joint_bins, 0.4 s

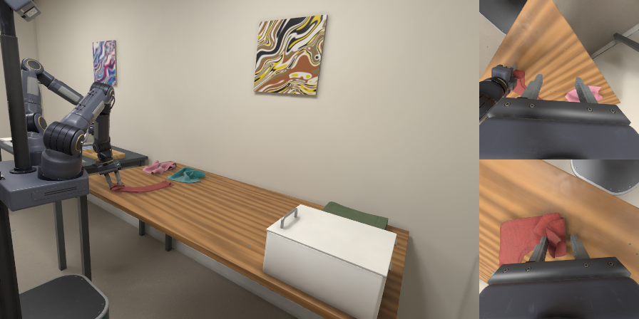R joints -43 70 -4 103 -54 38 61, 375 14 25, 17 -29 -94, -47 82 -33, 46. L joints 48 21 44 116 -35 41 -29, 420 263 212, 18 -18 -97, 70 71 0, 66. Torso joints 593. Base. Camera -351 -1351 550, 79 57 -23, 60 -80 8

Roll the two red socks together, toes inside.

137 124 130 131 128 119 121 87 128 128 128 128 128 128 128 153 128 128 128 128
